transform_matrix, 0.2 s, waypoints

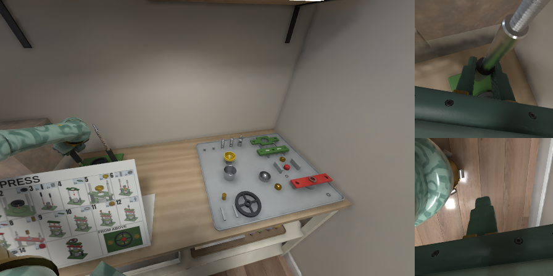R 151 -289 466, 19 -5 -98, 66 -73 17, 0. L 369 790 968, -4 70 -71, 100 5 0, 23. Base. Head 20 38. Camera 137 30 1416, 74 27 -61, 34 -94 0
right matrix: 0.725 0.661 0.194 0.151 0.680 -0.732 -0.047 -0.289 0.111 0.166 -0.980 0.466; gripper: 0.000
left matrix: -0.032 0.999 -0.037 0.369 0.712 0.049 0.701 0.790 0.702 -0.004 -0.712 0.968; gripper: 0.023
base: 0.000 0.000 0.000
head: 0.348 0.662

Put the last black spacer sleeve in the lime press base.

right matrix: 0.725 0.661 0.195 0.151 0.680 -0.732 -0.047 -0.290 0.111 0.167 -0.980 0.466
left matrix: -0.030 0.999 -0.039 0.368 0.714 0.049 0.699 0.790 0.700 -0.007 -0.714 0.944; gripper: 0.021
